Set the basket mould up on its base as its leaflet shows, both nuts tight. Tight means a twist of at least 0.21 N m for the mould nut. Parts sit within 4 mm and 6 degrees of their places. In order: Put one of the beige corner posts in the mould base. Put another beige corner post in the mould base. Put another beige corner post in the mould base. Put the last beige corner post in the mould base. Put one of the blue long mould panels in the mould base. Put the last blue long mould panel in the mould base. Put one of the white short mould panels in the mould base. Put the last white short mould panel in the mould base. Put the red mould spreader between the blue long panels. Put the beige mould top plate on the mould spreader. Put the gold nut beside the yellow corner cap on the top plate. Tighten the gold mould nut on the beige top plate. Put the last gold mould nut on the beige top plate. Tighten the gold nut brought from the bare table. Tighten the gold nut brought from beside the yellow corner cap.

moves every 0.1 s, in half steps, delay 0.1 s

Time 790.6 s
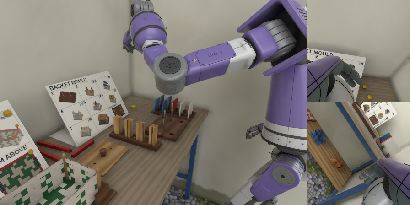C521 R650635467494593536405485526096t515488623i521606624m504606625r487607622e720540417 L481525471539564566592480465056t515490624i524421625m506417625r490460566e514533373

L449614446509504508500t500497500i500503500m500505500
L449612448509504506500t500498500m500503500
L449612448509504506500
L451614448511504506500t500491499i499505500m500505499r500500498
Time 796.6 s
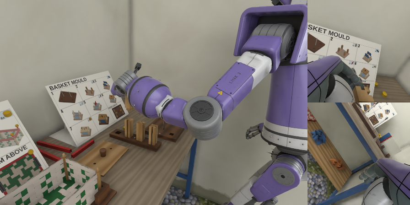C521 R650635467494593536405485526096t515488623i521606624m504606625r487607622e720540417 L480566454536557574590500456025t515475624i524435626m506434625r490458556e537553352

L632498500
L632502500
L628518500
L616544499
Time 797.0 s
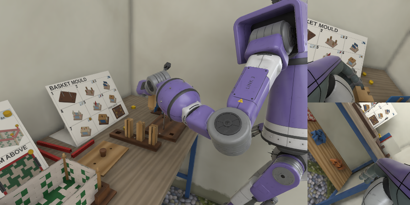C521 R650635467494593536405485526096t515488623i521606624m504606625r487607622e720540417 L507566454536556574590500456025t515475624i524435626m506434625r490458556e552558344

L594578499
L563600502
L538606501500502498500
L520594500
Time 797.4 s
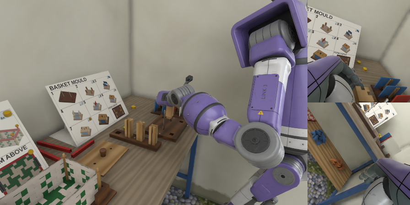C521 R650635467494593536405485526096t515488623i521606624m504606625r487607622e720540417 L524583454537556574590500456025t515475624i524435626m506434625r490458556e567564343

L511574498
L504554499
L500536500
L498516500
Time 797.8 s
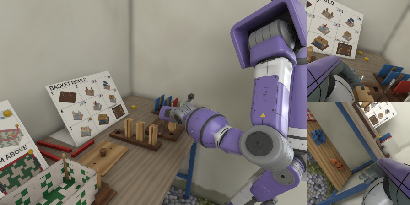C521 R650635467494593536405485526096t515488623i521606624m504606625r487607622e720540417 L526597454537556574590500455025t515475624i524435626m506434625r490458556e568564343

Lt501483495i499511496m500506498r500499500
hold
hold
hold
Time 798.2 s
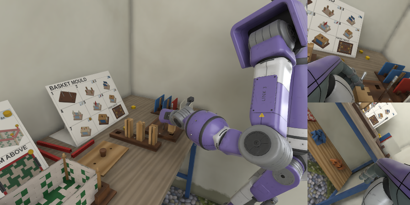C521 R650635467494593536405485526096t515488623i521606624m504606625r487607622e720540417 L526598454537556574589500455025t514475624i524436625m507434625r490457556e568564343

L500500498503498496500
L498504498t503482495i498510497
L498510498502498498500
L500512500
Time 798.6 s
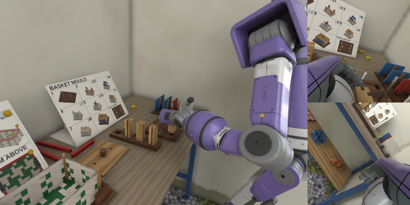C521 R650635467494593536405485526096t515488623i521606624m504606625r487607622e720540417 L526599453537554575590499456025t514475624i524436625m507434625r490457556e568564343

L502512500
L502514500
L500500500
hold
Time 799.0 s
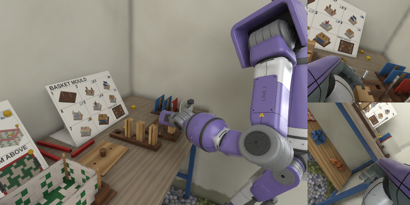C521 R651635467494593536405484526096t515488623i521606624m504606625r487607622e720540417 L526600453537554576590500457025t517475624i524436625m507434625r490457556e568564343

hold
L500498500
hold
hold
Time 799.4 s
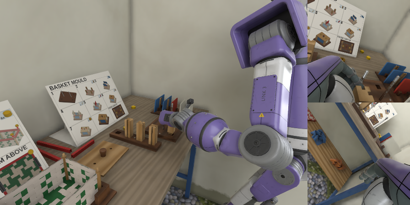C521 R650635467494593536405485526096t515488623i521606624m504606625r487607622e720540417 L526600453537554576590499457025t516475624i524436625m507434625r490457556e568564343

L500498498497500495500
L500494498496498491500
hold
hold
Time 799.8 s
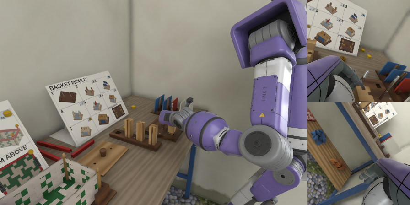C521 R650635467494593536405485526096t515488623i521606624m504606625r487607622e720540417 L526599453539554575590495457025t516475624i524436625m507434625r490457556e569564343

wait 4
L502502500
hold
hold
hold
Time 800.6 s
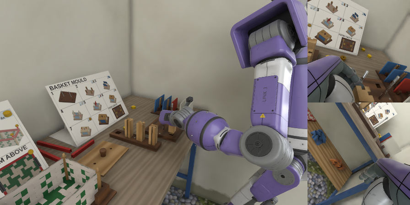C521 R650635467494593536405485526096t515488623i521606624m504606625r487607622e720540417 L526599453539554575590495457025t516475624i524436625m507434625r490457556e569564343

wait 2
L498504500500500498500
L498508500
L500512500
L500512500
L500512500
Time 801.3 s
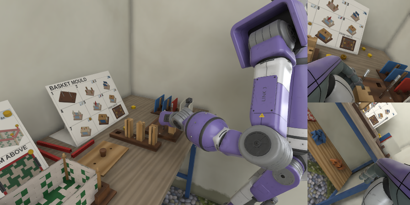C521 R650635467494593536405485526096t515488623i521606624m504606625r487607622e720540417 L526601453539553575590494457025t515475624i524436625m507434625r490457556e568564343

L500512500
L500512500
L500510500
hold
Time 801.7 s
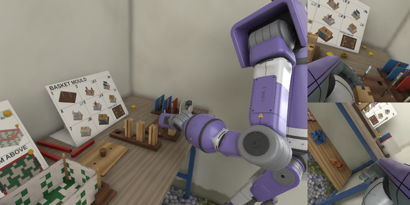C521 R650635467494593536405485526096t515488623i521606624m504606625r487607622e720540417 L526603453539553575590494457025t515475624i524436625m507434625r490457556e568564343

L500502500
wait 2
Lt500491498i499506498m500503499
L500500500t500499500i500500501m500501500
Lt500501500i500499500m500499500
Lt500501500i500499500m500498500
Lt500502500i500498500m500498500
Lt500502500i500497500m500497500
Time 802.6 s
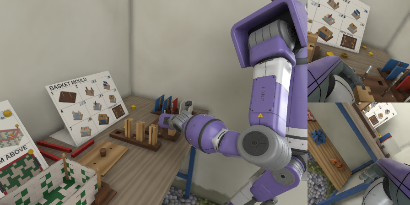C521 R650635467494593536405485526096t515488623i521606624m504606625r487607622e720540417 L526603453539553575590494457030t516477624i524433626m507432625r490457556e568564344

Lt500505500i500493500m500495500r500502504
L500498500t500503500r500501505
Lr500501505
L500498500i500498500m499498500r500501505
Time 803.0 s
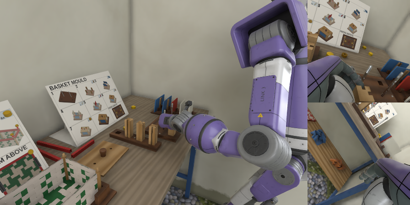C521 R650635467494593536405485526096t515488623i521606624m504606625r487607622e720540417 L526603453539553575590494457039t515481624i524427626m507427625r490458561e568564344

L497486493r500501505
L492470486r500501504
L483454481495506505500
L475450479490512510500
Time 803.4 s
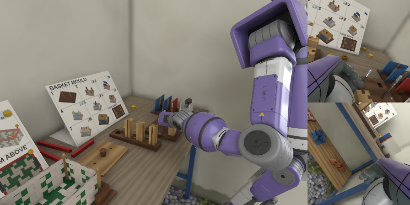C521 R650635467494593536405485526096t515488623i521606624m504606625r487607622e720540417 L525598451539555574590494456040t515481624i524426626m506426625r490460566e566562341

L464458487482528521500
L456474498474540530500
L449486503469548537500
L449492503468550539500
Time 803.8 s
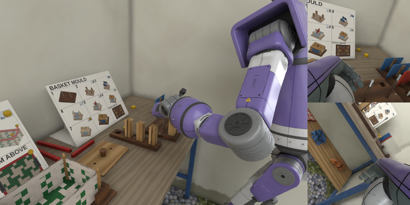C521 R650635467494593536405485526096t515488623i521606624m504606625r487607622e720540417 L516593449543573553577501436040t516481624i524426626m506426625r490460566e546549340

L447494502468552541500
L449496503470552541500
L447494500472552544500
L449496501477550545500
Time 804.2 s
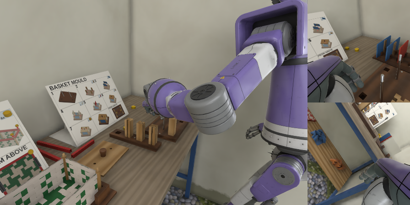C521 R650635467494593536405485526096t515488623i521606624m504606625r487607622e720540417 L505592448532593520547503412040t516481624i524426626m506426625r490460566e529539348

L449496499483550550500
L454500497491550549500
L452500495496552552500
L454500495500552553500
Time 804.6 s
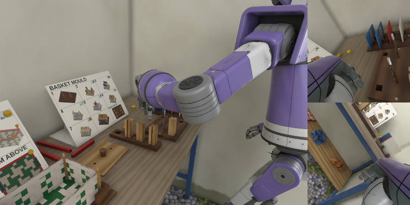C521 R650635467494593536405485526096t515488623i521606624m504606625r487607622e720540417 L494592447501600506511505401040t516481624i524426626m506426625r490460566e525537353

L454500494503552551500
L454502494505552552500
L454502494507550550500
L460502495506544546500
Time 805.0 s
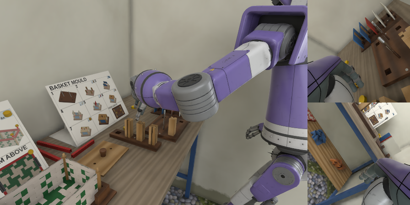C521 R650635467494593536405485526096t515488623i521606624m504606625r487607622e720540417 L483592445469594514473505404040t516481624i524426626m506426625r490460566e525536353

L469502494504534535500
L480504496502522523500
L490502498500512510500
hold
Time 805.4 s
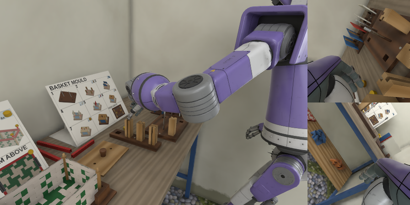C521 R650635467494593536405485526096t515488623i521606624m504606625r487607622e720540417 L478592445455587522456500410040t516481624i524426626m506426625r490460566e525537353

hold
hold
L498510502
L493522505
L488534508
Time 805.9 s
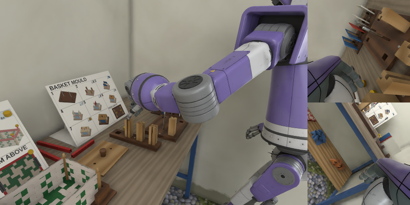C521 R650635467494593536405485526096t515488623i521606624m504606625r487607622e720540417 L478594445455587522455500411040t516481624i524426626m506426625r490460566e525539354

L486540510
L486538508
L489530504
L495516503
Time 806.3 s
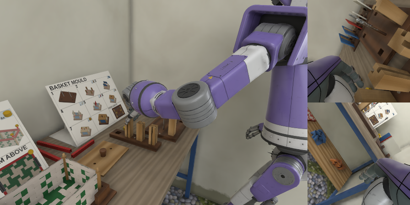C521 R650635467494593536405485526096t515488623i521606624m504606625r487607622e720540417 L475601447456587522455500411040t516481624i524426626m506426625r490460566e526544359

hold
L500500500
hold
Lt499497500i500504500m500503500
Lt499495500i500506500m500505500
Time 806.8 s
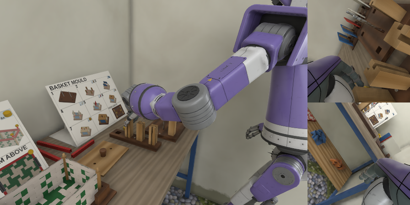C521 R650635467494593536405485526096t515488623i521606624m504606625r487607622e720540417 L474603447455587522455500411040t516481624i524426626m506426625r490460566e526545359

Li500506500m500505500
Lt500496500i500506500m500505500
Lt500496500i500506500m500505500
Lt500496500i500506500m500505500
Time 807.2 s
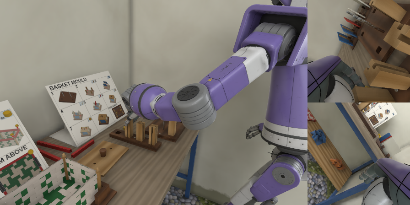C521 R650635467494593536405485526096t515488623i521606624m504606625r487607622e720540417 L474602447455587522455500411028t515476624i524433626m506432625r490460566e526545359

Lt500501500i500501500m500505500
Lt501495499i499503499m500502499
Lt501487497i499506498m500503498r500500498
Lt502480495i499509497m500505497r500500497
